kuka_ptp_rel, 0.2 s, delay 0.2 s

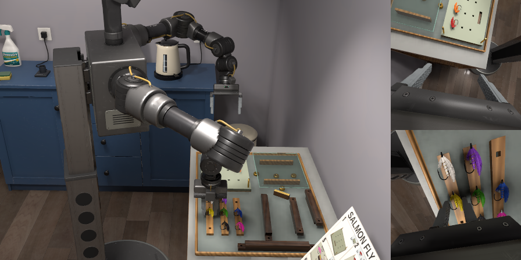R joints 83 59 -121 134 -63 -28 86, 304 -355 853, 0 0 -100, 96 -29 0, 29. L joints 93 33 -106 95 -56 19 50, 528 148 972, -12 -43 -90, -96 27 0, 110. Torso joints 795. Base. Camera -81 -1517 1850, 24 84 -48, 96 -26 1

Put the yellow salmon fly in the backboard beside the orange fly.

R: PTP_REL {A1 1.91, A2 0.06, A3 0.35, A4 1.86, A5 -1.88, A6 1.21, A7 2.28}
R: GRIP(25.8)
